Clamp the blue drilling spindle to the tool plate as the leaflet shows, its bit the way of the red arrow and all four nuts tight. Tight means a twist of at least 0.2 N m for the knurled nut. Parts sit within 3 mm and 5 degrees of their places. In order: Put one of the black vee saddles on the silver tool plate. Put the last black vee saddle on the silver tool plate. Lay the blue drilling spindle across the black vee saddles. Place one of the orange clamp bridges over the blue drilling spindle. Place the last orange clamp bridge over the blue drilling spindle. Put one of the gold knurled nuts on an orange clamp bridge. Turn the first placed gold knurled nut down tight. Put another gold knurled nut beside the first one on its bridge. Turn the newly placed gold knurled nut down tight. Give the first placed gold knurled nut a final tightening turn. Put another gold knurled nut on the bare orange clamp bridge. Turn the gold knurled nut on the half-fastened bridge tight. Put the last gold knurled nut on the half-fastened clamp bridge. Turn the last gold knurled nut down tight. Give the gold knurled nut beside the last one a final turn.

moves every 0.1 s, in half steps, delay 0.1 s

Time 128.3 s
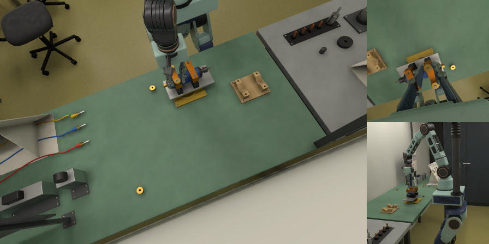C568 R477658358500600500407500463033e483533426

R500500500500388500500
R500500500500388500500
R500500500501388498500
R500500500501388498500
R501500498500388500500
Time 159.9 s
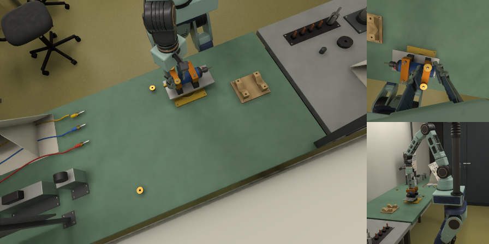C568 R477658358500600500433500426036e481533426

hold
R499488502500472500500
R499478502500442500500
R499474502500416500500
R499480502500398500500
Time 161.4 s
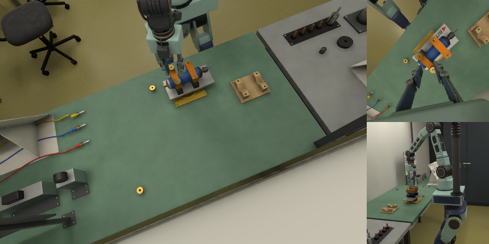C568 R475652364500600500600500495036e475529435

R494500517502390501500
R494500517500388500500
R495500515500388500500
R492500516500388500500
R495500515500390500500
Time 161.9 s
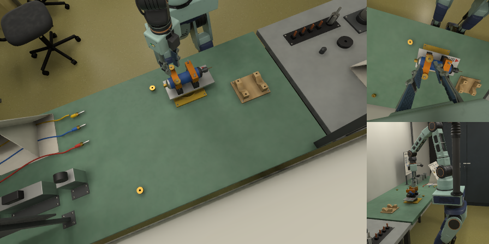C568 R473652369500600499555500584036e474529439

R495502515500390500500
R495506515502388501500
R495510513500388500500
R497516509500390500500
R498518506500394500500
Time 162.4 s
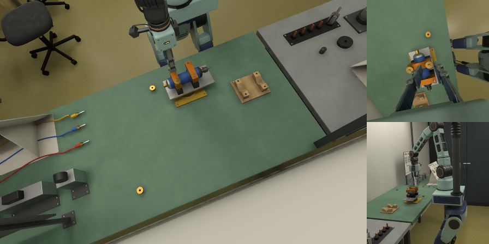C568 R471653373500600500455500589036e473528442

R497522501500412500500
R500522500500436500500
R500514500500466500500
hold
hold
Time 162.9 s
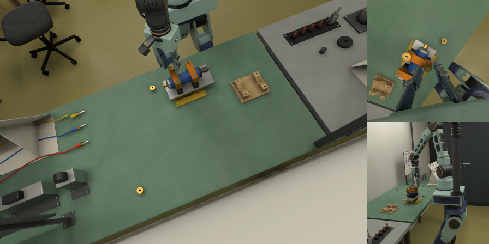C568 R471658373500600500408500540036e472529438

hold
R500500500500500500464
hold
hold
hold
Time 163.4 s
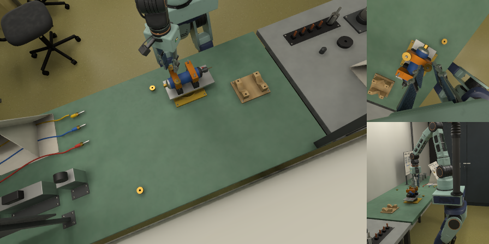C568 R471658373500600500408500539025e472529438

hold
hold
R500500500500524500500
R500500500500568500500
R500500500499600502500
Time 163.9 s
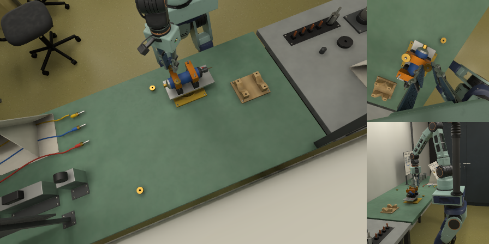C568 R471658373500600500414500551024e472529438

R500500500499610502500
R500500500500610500500
R500500500500612500500
R500500500500610500500
R500500500500612500500
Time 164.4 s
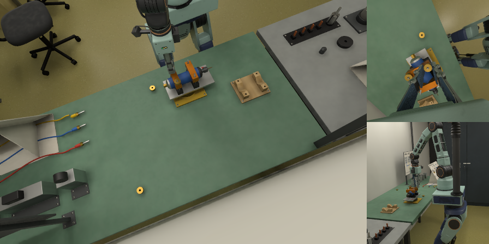C568 R471658373500600500498500600024e473529438

R500500500500610500500e496500499
R500500500500612500500
R500500500500606500500
R500500500500596500500
R500500500500586500500
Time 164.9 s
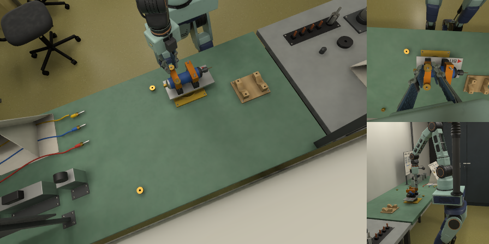C568 R471658373500600500583500556024e474529438

R500500500500578500500
R500500500500566500500
R500500500500556500500
R500500500500548500500
R500500500500540500500
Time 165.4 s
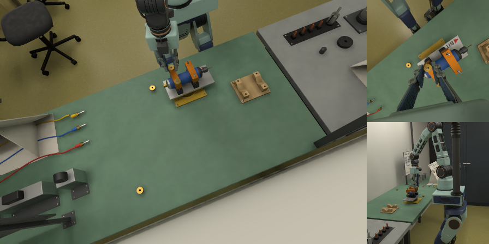C568 R471658373500600500600500497024e475529438

R500500500500536500500
R500500500500536500500
R500500500500536500500
R500500500500536500500
R500500500500536500500
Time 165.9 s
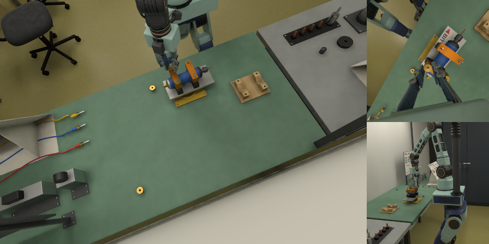C568 R471658373500600500593500464024e475529438

R500500500500536500500
R500500500500536500500
R500500500500534500500
R500500500500534500500
R500500500500536500500
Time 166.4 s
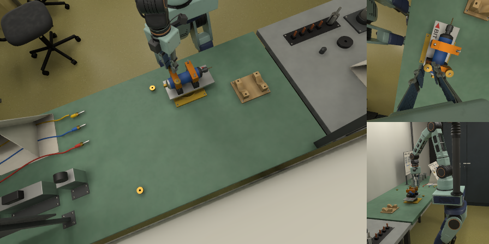C568 R471658373500600500577500436024e475529438

R500500500499536502500
R500500500499536502500
R500500500500536500500
R500500500500536500500
R500500500500536500500
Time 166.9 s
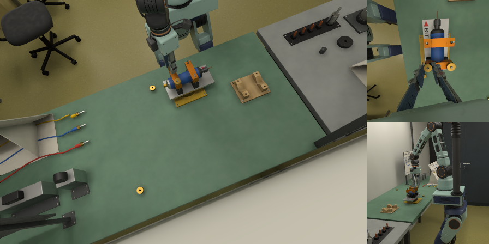C568 R471658373500600500553500415024e476529438

R500500500500538500500
R500498500500538500500
R500498500500536500500
R500498500498536499500
R500498500498536499500
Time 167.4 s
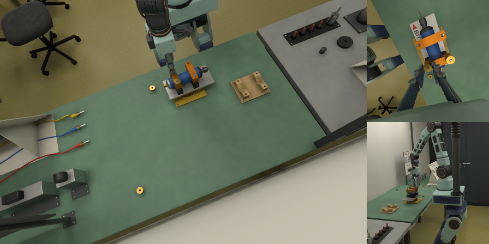C568 R471658373500600500523500403024e476529438

R500498500500536500500
R500498500500536500500
R500498500500536500500
R498498499500538500500
R498498499500530500500
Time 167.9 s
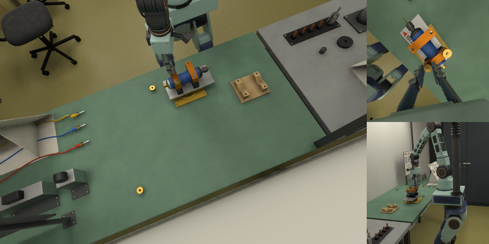C568 R471659373500600500491500400024e477529438

R500498500500516500500
hold
hold
R501498498500502500511
hold
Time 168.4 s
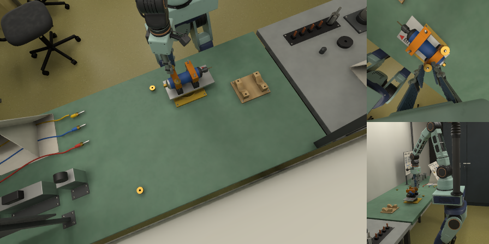C568 R471659373500600500481500402024e477529438

R500498500500500500500
hold
hold
R500500500
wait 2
R500484500500500500506
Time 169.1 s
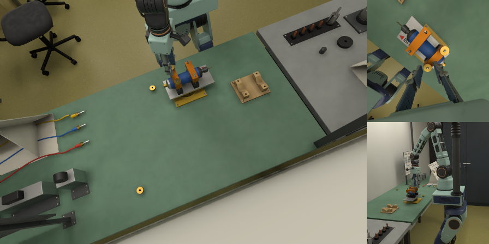C568 R471658373500600500481500402035e477529438

R498466499500496500500
R492458499500470500500
R484460499500442500500
R476474496500424500500
R470488496500414500500
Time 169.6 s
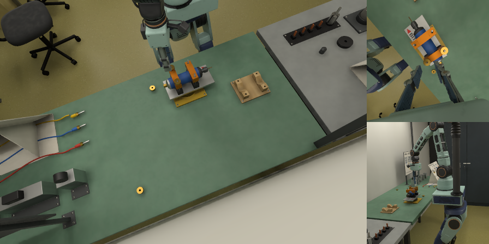C568 R468649373500600499510499401041e476528443

R468502495502412501500
R467506497502412501500
R467506497500410500500
R467506497500410500500
R468508495500412500500
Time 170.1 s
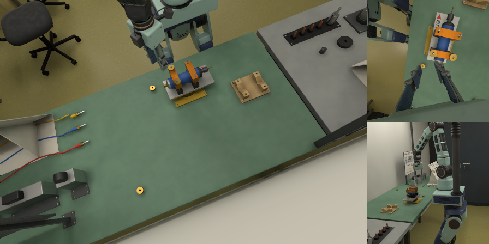C568 R460650372501600500580499440041e474528442

R470510494500412500500
R470512496499412502500
R471516498499412502500
R475520498500412500500
R478524497500414500500
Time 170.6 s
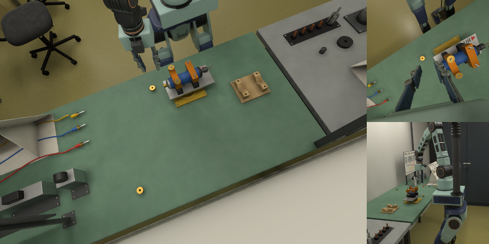C568 R452653371500600500598500518041e472529438

R480528497500412500500
R480534497500414500500
R480550497500440500500
R482568498498468499500
R487580500498486499500e472524448
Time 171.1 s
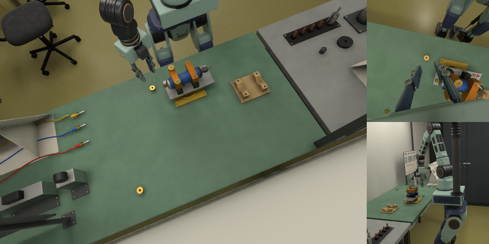C568 R446664370500600500565499576041e468532430

R494578500499496502500e473528448
R498560499e483524458
R500540500
R500520500
hold
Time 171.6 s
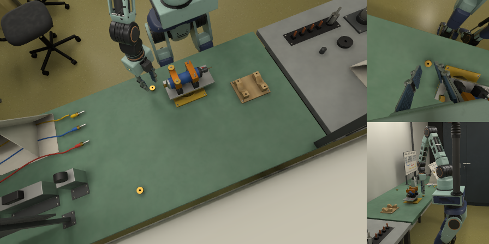C568 R445680370500600500562500579041e462538418

hold
hold
R499508502
R499520502
R500530500
R500532500
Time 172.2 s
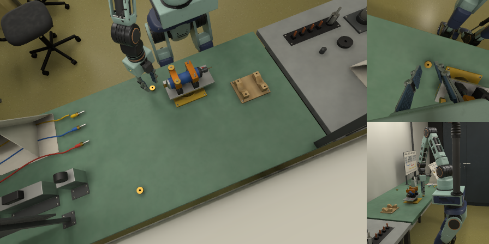C568 R445683370500600500562500578041e461539416

R500528500
R500520500
R500510500
hold
hold
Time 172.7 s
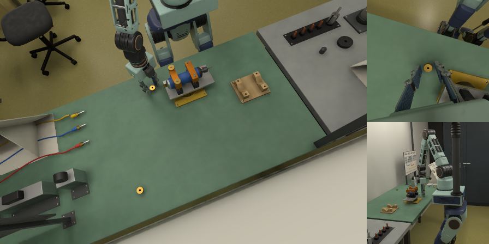C568 R445689370500600500562500578041e459542411

hold
R500500500500500500460
R500500500500500500460
R500500500500500500460
hold
R500500500500500500460
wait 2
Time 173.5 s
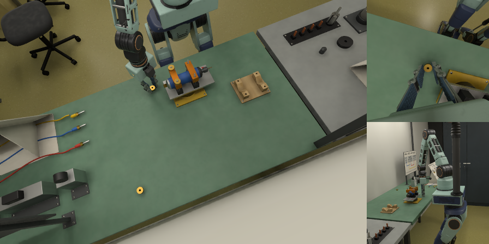C568 R445689370500600500562500578025e459542411

hold
hold
hold
R500482500500498500500
R500462500500494500500
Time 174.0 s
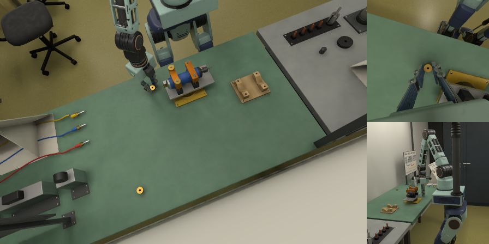C568 R445689370500600500562500579024e459542411

R500438500500474500500
R500422500500450500500
R504416499500430500500
R513418498501418498500
R524420498503412499500
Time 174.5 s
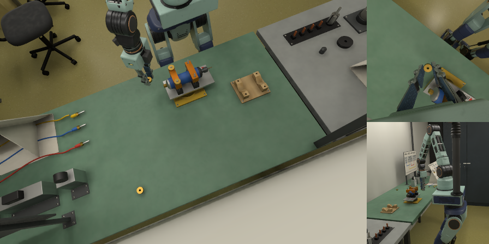C568 R445670370500600499525501597024e462534425

R537424498502410501500
R552438497500410500500
R563446494501408498500
R572460493501412498500
R579470493501412498500
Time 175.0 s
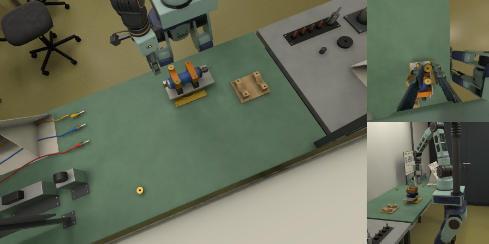C568 R458652369500600500444500583024e468529438

R583478493500410500500
R583482493500410500500
R583482493501410498500
R583484493501414498500
R580494494500430500500e500502487
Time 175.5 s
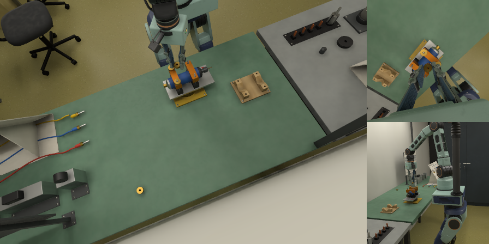C568 R481646368500600500401500513024e473528441

R574504494500450500500e487506476
R548516496501472498500e482508473
R520526498
R502520501
hold
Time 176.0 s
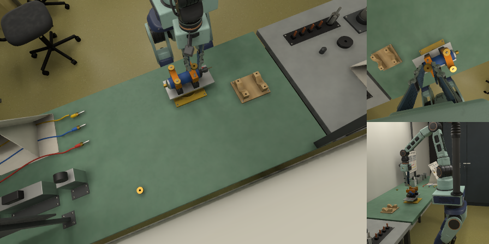C568 R494649367500600500402500481024e470530436

hold
R500500500
hold
R501504498
R500506494
R499508491
